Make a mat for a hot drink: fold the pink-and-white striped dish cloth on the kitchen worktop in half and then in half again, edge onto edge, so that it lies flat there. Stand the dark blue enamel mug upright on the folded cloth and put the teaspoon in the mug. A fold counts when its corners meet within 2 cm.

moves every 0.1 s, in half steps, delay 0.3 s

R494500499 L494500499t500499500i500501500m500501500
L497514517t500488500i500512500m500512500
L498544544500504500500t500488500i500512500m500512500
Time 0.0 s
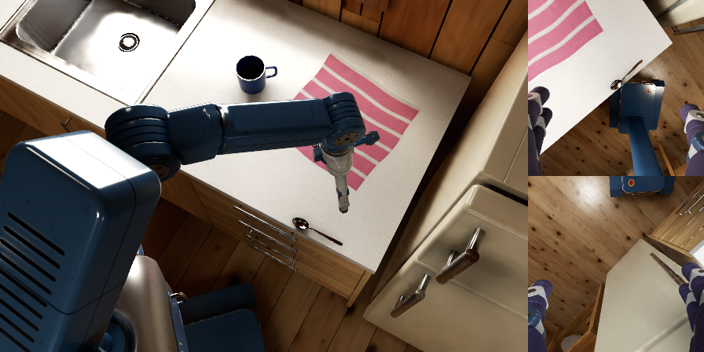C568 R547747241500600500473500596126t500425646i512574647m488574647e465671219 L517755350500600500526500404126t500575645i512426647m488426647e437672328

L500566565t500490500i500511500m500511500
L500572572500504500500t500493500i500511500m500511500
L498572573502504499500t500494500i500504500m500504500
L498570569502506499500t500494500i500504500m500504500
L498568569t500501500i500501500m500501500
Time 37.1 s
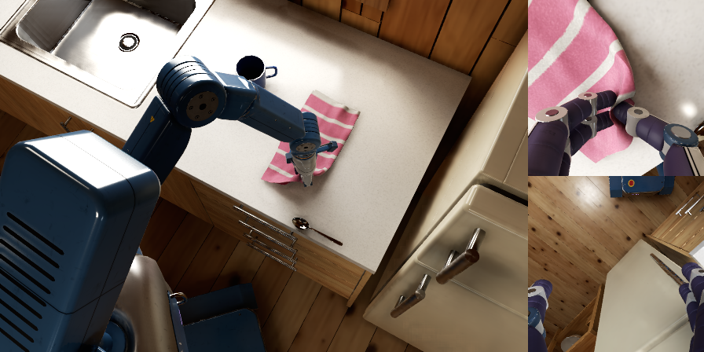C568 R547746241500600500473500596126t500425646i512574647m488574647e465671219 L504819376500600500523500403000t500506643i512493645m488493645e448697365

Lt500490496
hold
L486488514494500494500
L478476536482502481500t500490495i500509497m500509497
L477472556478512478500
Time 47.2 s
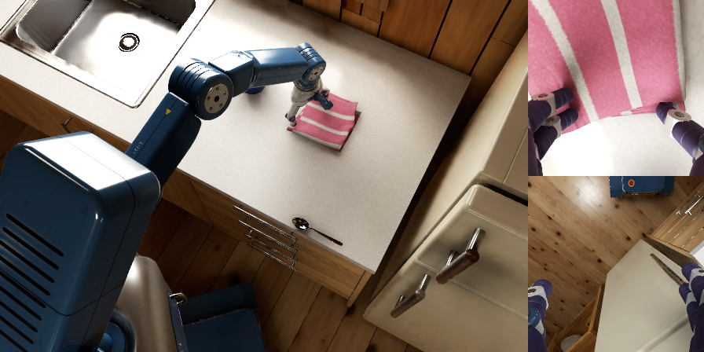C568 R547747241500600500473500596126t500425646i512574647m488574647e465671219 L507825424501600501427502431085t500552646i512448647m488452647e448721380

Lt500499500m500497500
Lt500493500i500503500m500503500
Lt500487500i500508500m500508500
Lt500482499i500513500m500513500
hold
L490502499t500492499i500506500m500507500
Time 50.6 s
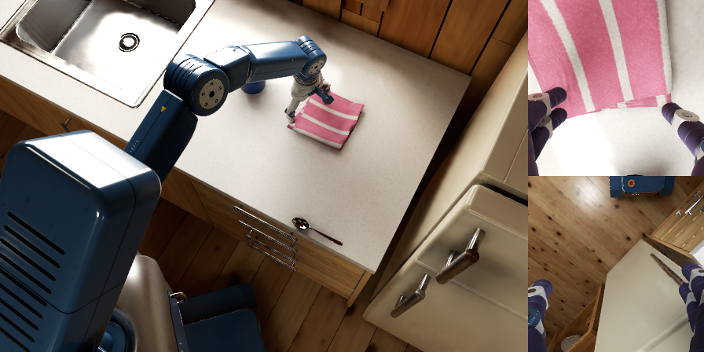C568 R547746241500600500473500596126t500425646i512574647m488574647e465671219 L509817424502600501428502430087t500550646i512446647m488445647e447717380

L571498451494470494500t500497500i500505500m500506500
L564500445492470496500t500503500i500499500m500499500
L548502449492474496500t500503500m500498500
L517502467
L492504484497494499500
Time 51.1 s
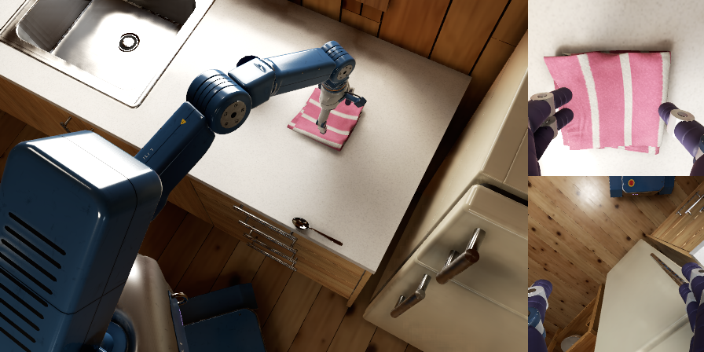C568 R547747241500600500473500596126t500425646i512574647m488574647e465671219 L529814412506600496448500415086t500552646i512449647m488449647e460722371

hold
hold
L476512497490502492500t500507500i500492500m500492500
L479516502483502482500
L478518507480502477500
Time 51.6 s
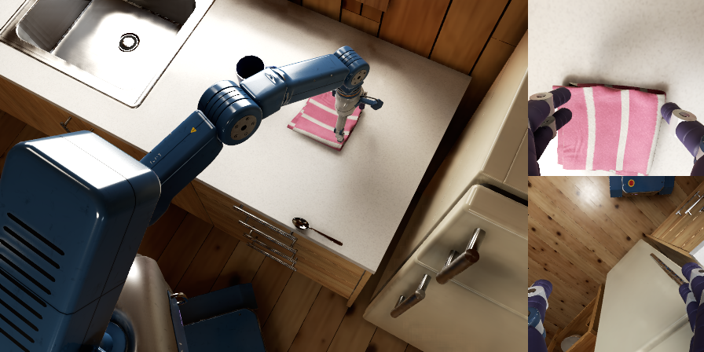C568 R547747241500600500473500596126t500425646i512574647m488574647e465671219 L535813410509599495454500411091t500555646i512447647m488446647e462724369

L481518508479502476500i500498499
L483516507481502474500
L484516506482502476500
L484524501486500483500
L483534497492500491500
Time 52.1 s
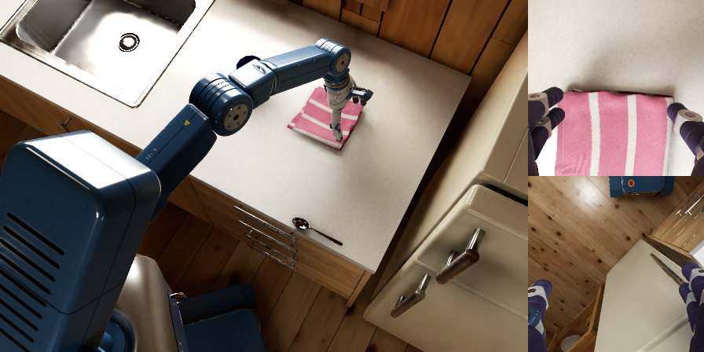C568 R547747241500600500473500596126t500425646i512574647m488574647e465671219 L535817413529593480451497413105t500562646i512439647m488439647e456727376

L483532492
L482526491
L481512486503498501500
L481504482504498499500
L478502478502498499500
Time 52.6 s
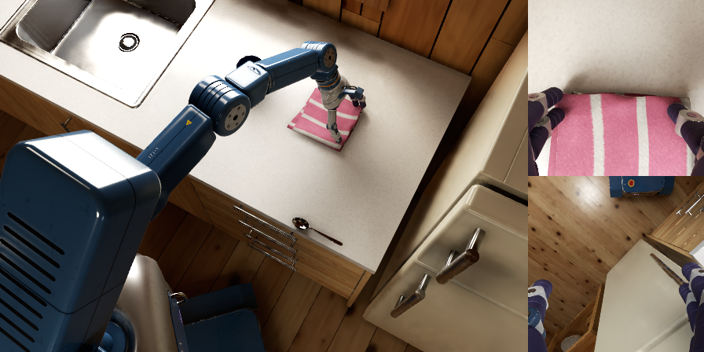C568 R547747241500600500473500596126t500425646i512574647m488574647e465671219 L535823414537589473449495414106t500562646i512439646m488439647e456735378

L478502481503498498500
L480502484508498497500
L483502489509498496500
L488500496508498497500m500502500
L490494499
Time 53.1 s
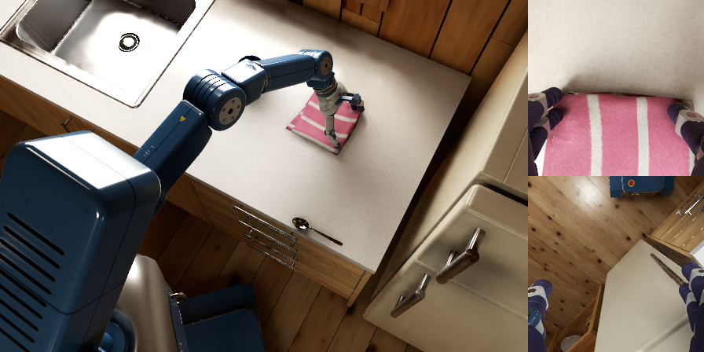C568 R547747241500600500473500596126t500425646i512574647m488574647e465671219 L533824411540589478450501413107t500562646i512439646m488437646e453727379

L491476501m500502500
L491456501500500500500t500501499
L491444501
L491444501
L491462501
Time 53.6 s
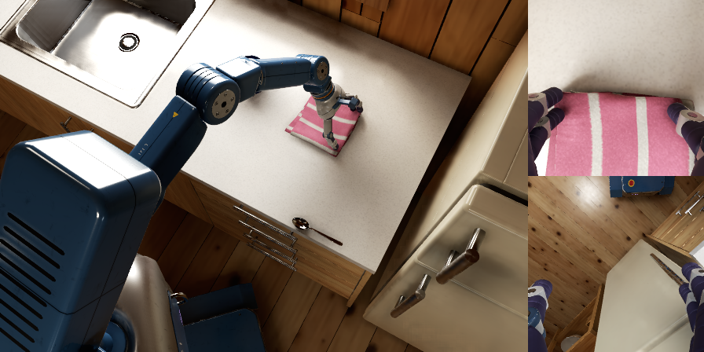C568 R547747241499600500473500596126t500425646i512574647m488574647e465671219 L533821410541589480450504413106t500562646i512439646m488439646e450722379

hold
hold
Lm500499500
hold
hold
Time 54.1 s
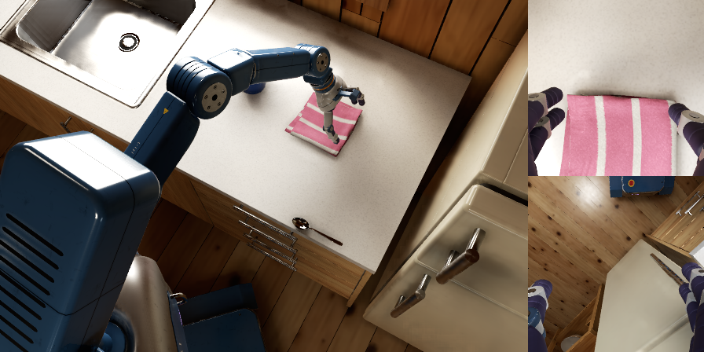C568 R547747241500600500473500596126t500425646i512574647m488574647e465671219 L533813410541589480450504414106t500563645i512439646m488439646e448718379

L495500496506504508500t500487500i500513500m500513500
L501508494511508517500m500513500
L506512491513512520500i500512500m500512500
L504514488512512521500t500495500
L497518485512512521500t500496500i500505500m500505500
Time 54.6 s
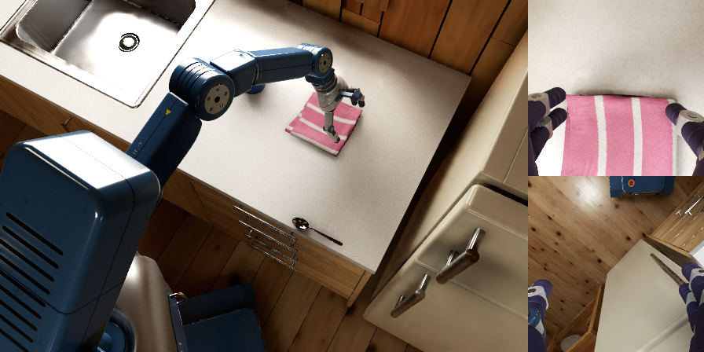C568 R547746241500600500473500596126t500425646i512574647m488574647e465671219 L534814410536592482447504415088t500553645i512449646m488448646e452719377

L492520484512512521500t500495500i500504500m500505500
L488522486507508514500t500503501m500503500
L484526487501504509500t500497501i500507500m500508500
L479530487499500506500t500497500i500501500m500501500
L478530488t500493500i500504500m500504500
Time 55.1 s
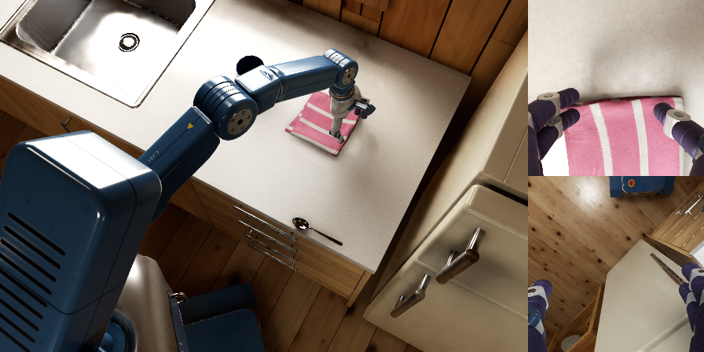C568 R547747241500600500473500596126t500425646i512574647m488574647e465671219 L536819408519598488437503422074t500548645i512456646m488456646e461726371

L478528488t500498500i500498500m500498500
L477526487m500498500
L477518487
L476508485
L477478487m500497500
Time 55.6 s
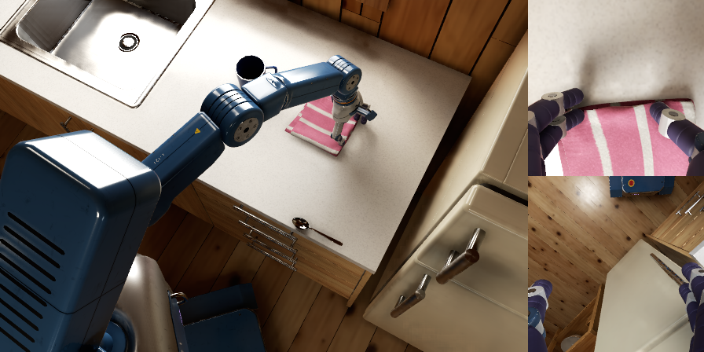C568 R547747241500600500473500596126t500425646i512574647m488574647e465671219 L537824408518598489437502422068t500544646i512458646m488459646e463730370

L478450488
L478458488m500499500
hold
L476508485
hold
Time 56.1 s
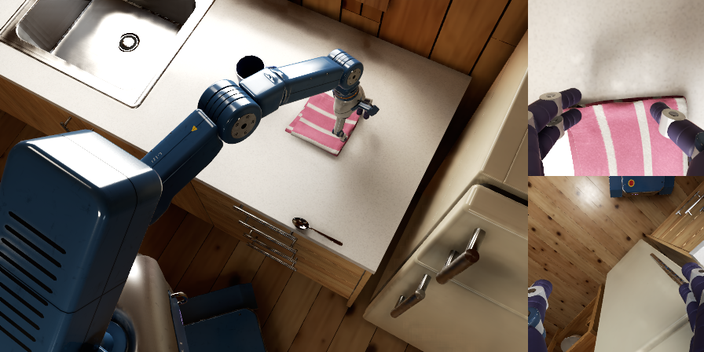C568 R547747241500600500473500596126t500425646i512574647m488574647e465671219 L537816408518598489437503422070t500544646i512458646m488457646e461725370

hold
hold
L476508485
hold
hold
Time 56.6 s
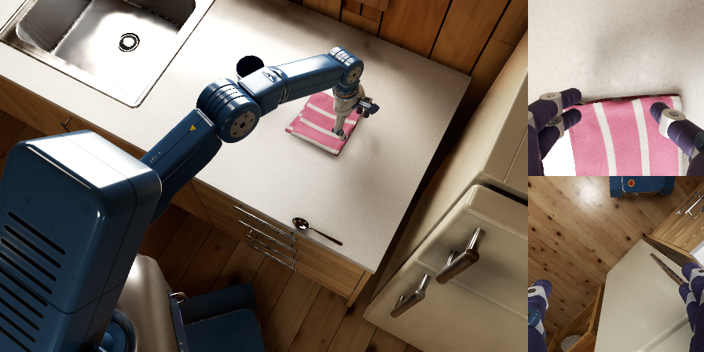C568 R547747241500600500473500596126t500425646i512574647m488574647e465671219 L537816408518598489437502422070t500544646i512458646m488457646e461725370

hold
L449482517501494504500t500506500i500494500m500495500
L417454545504488507500t500518500i500482500m500483500
L399444558504484509500t500520500i500480500m500480500
L393448556502484511500
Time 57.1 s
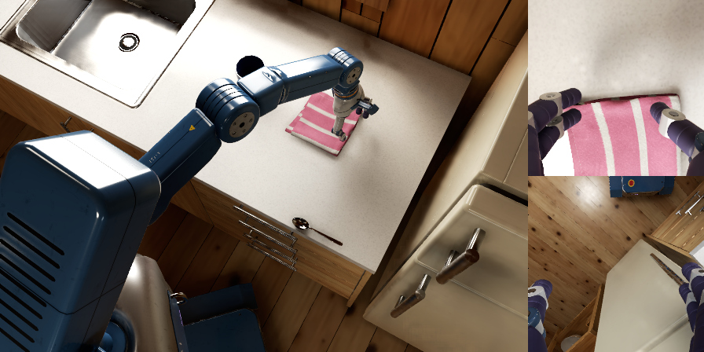C568 R547747241499600500473500596126t500425646i512574647m488574647e465671219 L535815410517598489438502422072t500545646i512456646m488456646e459723371

L396456557502484511500t500507500
L400464559505484511500t500503500m500498500
L397474559505484511500t500501499
L395482558504486509500t500500499
L391484560502486511500
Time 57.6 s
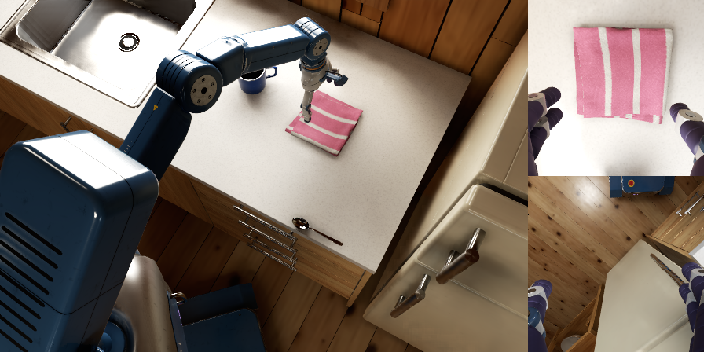C568 R547747241500600500473500596126t500425646i512574647m488574647e465671219 L512803424512599494448501415112t500566646i512437647m488436647e441712381

L390484559503484512500
L392484558505484511500
L391484556505484511500
L393484552502486511500
L398484549502486511500
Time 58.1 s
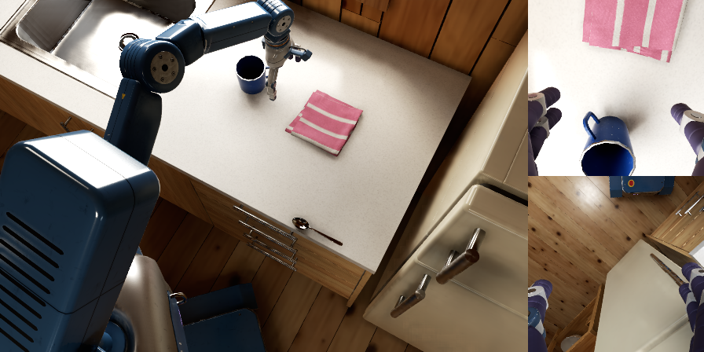C568 R547747241499600500473500596126t500425646i512574647m488574647e465671219 L485800441505600497459500409112t500565645i512437647m488436647e422713390

L429488530503490508500
L462492508
hold
hold
hold
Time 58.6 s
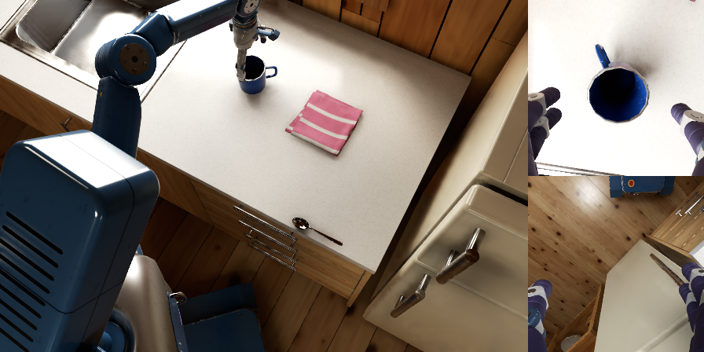C568 R547746241500600500473500596126t500425646i512574647m488574647e465671219 L471798450500600499466499406112t500565645i512437647m488436647e411717394

hold
L482494495
hold
L485494496
L487494494
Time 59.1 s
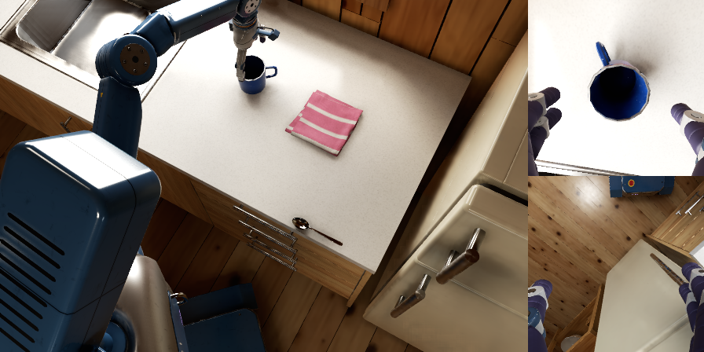C568 R547747241500600500473500596126t500425646i512574647m488574647e465671219 L471798450500600499466499406112t500565645i512437647m488436647e412717394

hold
hold
L483522489
L481548486
L481558489
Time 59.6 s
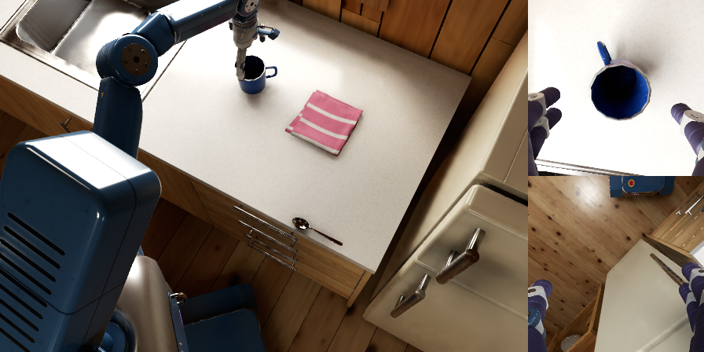C568 R547747241500600500473500596126t500425646i512574647m488574647e465671219 L471798451500600499466499406112t500565645i512437647m488436647e412717394

L484554491
L486550493
L486544493
L486526493
hold
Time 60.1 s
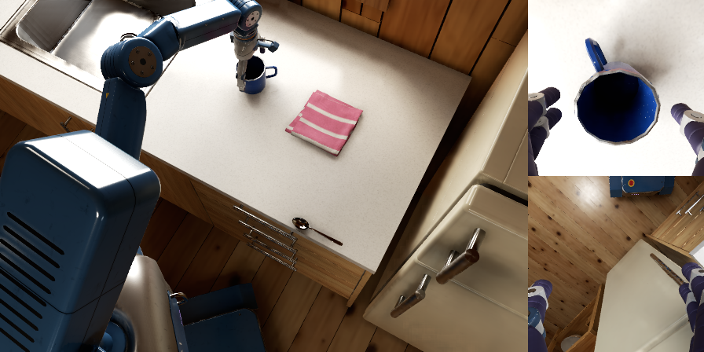C568 R547747241500600500473500596126t500425646i512574647m488574647e465671219 L470812450499600499466499406112t500565645i512437647m488436647e414721395

hold
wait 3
L488492493
hold
hold
hold
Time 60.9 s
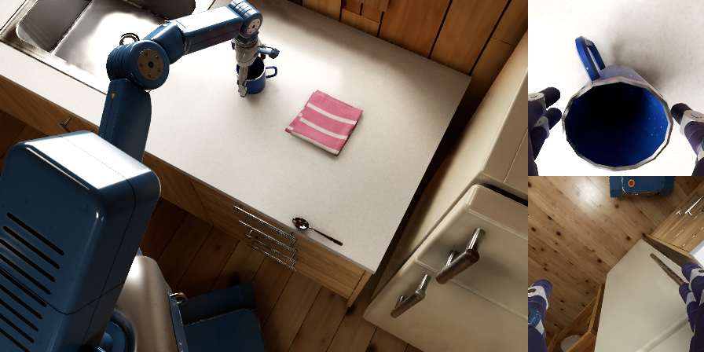C568 R547747241500600500473500596126t500425646i512574647m488574647e465671219 L470816450500600499466499406112t500565645i512437647m488436647e416723395

Lt500487500i500512500m500512500
hold
Li500512500m500511500
Lt500495500i500512500m500512500
Lt500496500i500512500m500512500
Lt500495500i500511500m500512500
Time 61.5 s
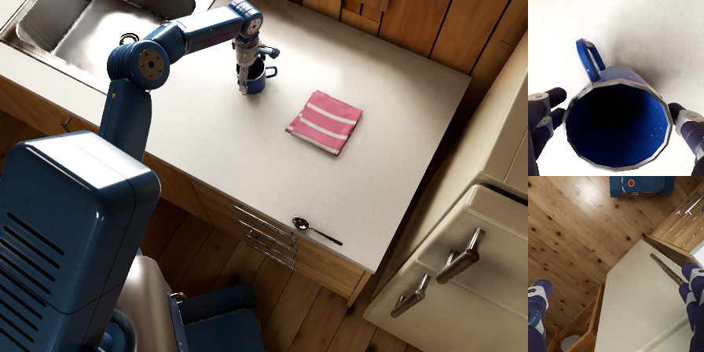C568 R547747241500600500473500596126t500425646i512574647m488574647e465671219 L470816450500600499466499406091t500554645i512447647m488446647e416723395

Lt500493500i500505500m500505500
Lt500491500i500498500m500504500
Lt500499501i500503500
Lt500494500i500510499m500508499
Lt500488499i500516498m500514498
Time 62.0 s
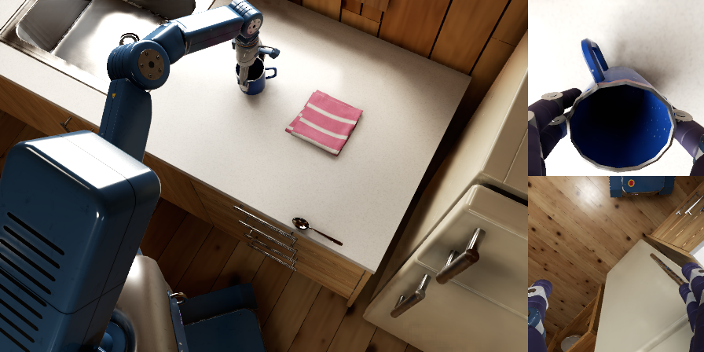C568 R547747241500600500473500596126t500425646i512574647m488574647e465671219 L470816450500600499466499406072t500548645i512459647m488460647e416723395

Lt500485499
Lt500482498i500516498m500515498
hold
L486484493
L486468493
L486454493
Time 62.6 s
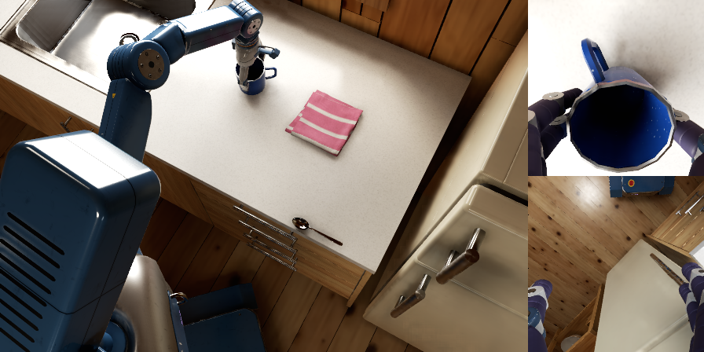C568 R547747241500600500473500596126t500425646i512574647m488574647e465671219 L470816449500600499466499406069t500547645i512460646m488461646e416723395

L484448494
L484458494
L486476493
L486490493
hold
